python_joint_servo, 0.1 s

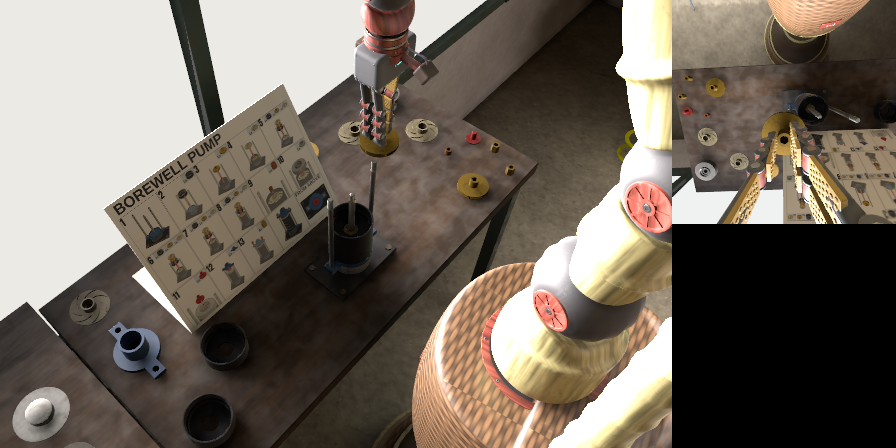R joints 25 -7 29 108 -1 49 -16, 429 -189 324, -1 -1 -100, 16 99 -1, 18. Torso joints 256. Base. Camera 82 470 1060, 33 -49 -81, -84 -55 -1
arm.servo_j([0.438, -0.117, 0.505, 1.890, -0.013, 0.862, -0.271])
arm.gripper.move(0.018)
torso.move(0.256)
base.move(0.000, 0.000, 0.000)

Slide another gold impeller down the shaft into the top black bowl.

arm.servo_j([0.335, -0.142, 0.518, 1.925, -0.001, 0.842, -0.176])
arm.gripper.move(0.000)
